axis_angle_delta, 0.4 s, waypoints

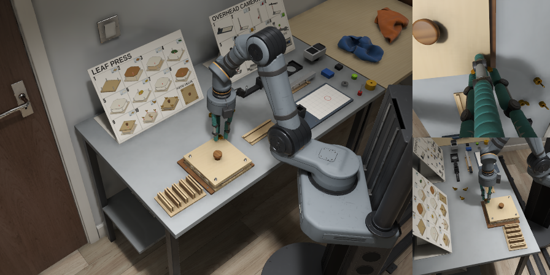R 425 -252 863, 0 -1 -100, 99 -11 0, 29. Base. Camera 376 953 2057, 6 -70 -71, -100 -9 1

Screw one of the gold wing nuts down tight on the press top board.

position: 0.0 0.0 0.0; rotation: 0.01 -0.04 1.00 1.2; gripper: 0.9
base: 0.0 0.0 0.0
